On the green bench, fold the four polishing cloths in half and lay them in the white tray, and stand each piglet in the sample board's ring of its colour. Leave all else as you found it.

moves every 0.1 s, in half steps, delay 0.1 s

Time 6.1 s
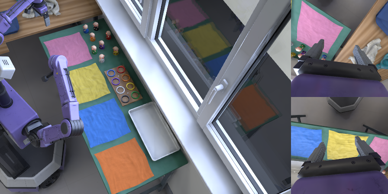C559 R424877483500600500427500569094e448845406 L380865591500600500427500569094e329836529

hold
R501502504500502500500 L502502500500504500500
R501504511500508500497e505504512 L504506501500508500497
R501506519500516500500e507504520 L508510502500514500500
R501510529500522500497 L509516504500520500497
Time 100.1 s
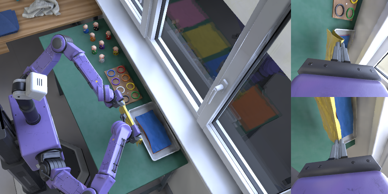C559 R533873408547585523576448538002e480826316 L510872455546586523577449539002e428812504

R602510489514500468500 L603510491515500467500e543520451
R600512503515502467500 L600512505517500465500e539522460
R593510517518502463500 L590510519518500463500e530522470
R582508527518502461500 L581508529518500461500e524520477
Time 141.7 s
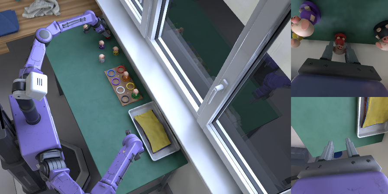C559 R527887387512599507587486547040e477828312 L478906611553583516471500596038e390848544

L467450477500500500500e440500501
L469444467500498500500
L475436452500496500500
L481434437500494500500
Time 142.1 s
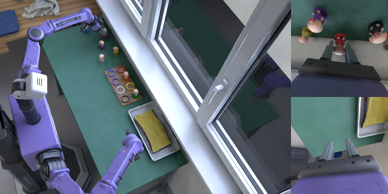C559 R527887387512599507587486547040e477828312 L473897607553583516470500596038e380847544

L491450428500492500500
L500470419500492500500
L515490409500490500500
L526498397500488500500
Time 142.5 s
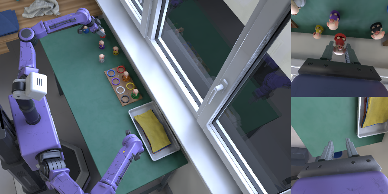C559 R527887387512599507587486547040e477828312 L471888595553583519466500594038e369850543

L539502386498486501500
L547502380498486501500
L555504380498488500500
L560506385500488500500
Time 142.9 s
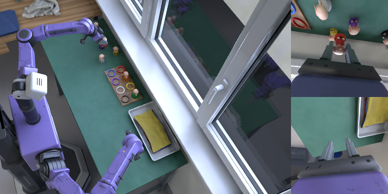C559 R527887387512599507587486547040e477828312 L477888576551583523458500591038e368850543

L561508398
L562508410500494500500e559450494
L561512423
L558518432
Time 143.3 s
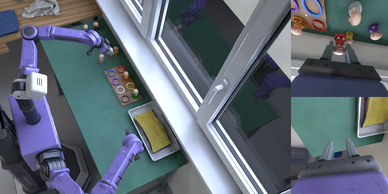C559 R527887387512599507587486547040e477828312 L488889558549583527453499588038e377841542

L556526440
L552532447
L544534457
L533536467
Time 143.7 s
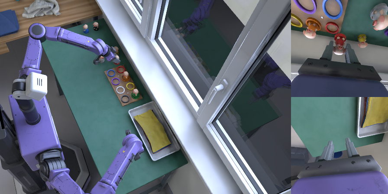C559 R527887387512599507587486547040e477828312 L498894547549583527453499588038e389834540

L524532479
L517530488
L514522495
L508518500
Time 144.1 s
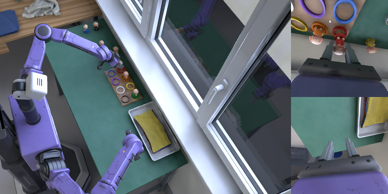C559 R527887387512599507587486547040e477828312 L503900542549583527453500588038e396833539

L504510501
hold
hold
hold
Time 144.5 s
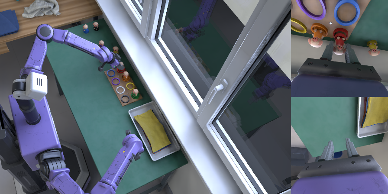C559 R527887387512599507587486547040e477828312 L504902542549583527453500588038e397833538

L500500500
L502502500
L504504501
L504508501
L502508500
L500508502
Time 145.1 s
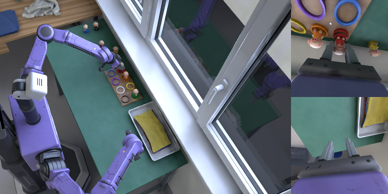C559 R527887387512599507587486547040e477828312 L505903542549583527453500588038e398833538

L500508500
L498508500
L500508500
L500508500
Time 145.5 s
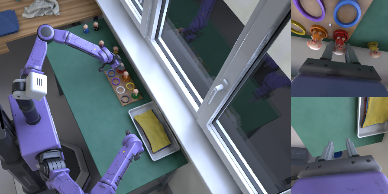C559 R527887387512599507587486547040e477828312 L505904542549583527453500588038e398834538

L500506500
L500504500
hold
hold
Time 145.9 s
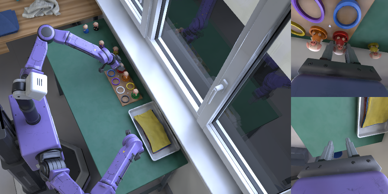C559 R527887387512599507587486547040e477828312 L505905542549583527453500588038e399834538

hold
L500502500498500500510
hold
hold
hold
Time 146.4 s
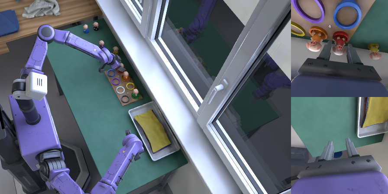C559 R527887387512599507587486547040e477828312 L505906542549583526453500588048e399834538

hold
hold
L493492496e491504504
L486484490e484502504
L481472487e476498504
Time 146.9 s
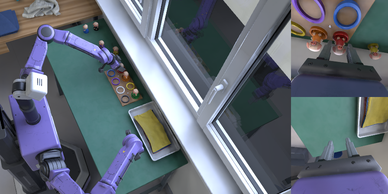C559 R527887387512599507587486547040e477828312 L504905542549583526453500588048e398834539

L476462488e472494503
L475456502500498500500e466494504
L470454519500494502500e466498504
L462460546499486504500
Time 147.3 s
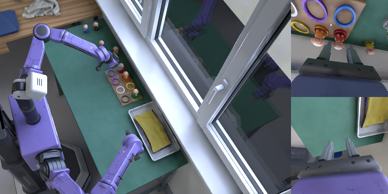C559 R527887387512599507587486547040e477828312 L500899541549583526452501588048e393834539

L451468570497480503505
L451484595497470505500
L456500611496462507506
L470510610497462505500e500506502
